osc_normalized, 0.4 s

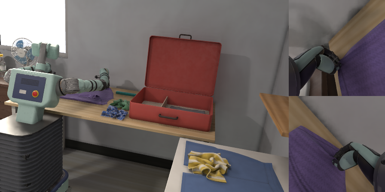R 795 -235 12, 0 0 -100, 100 0 0, 0, tips 14 37 100, 17 49 103, 3 49 102. L 717 284 11, 0 0 -100, -99 -17 0, 0, tips 14 -39 100, 17 -50 103, 4 -50 102. Base. Camera -1454 -1120 748, 93 21 -31, 25 -97 8

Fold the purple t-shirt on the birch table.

[-0.015, -0.001, -0.012, 0.000, 0.000, 0.000, 1.00, -0.002, 0.020, -0.002, 0.001, -0.022, 0.000, 0.000, -0.025, -0.002, -0.015, -0.001, -0.004, 0.000, 0.000, 0.000, 1.00, 0.002, -0.022, -0.001, -0.002, 0.028, -0.006, -0.001, 0.024, 0.002, 0.000, 0.000, 0.000]
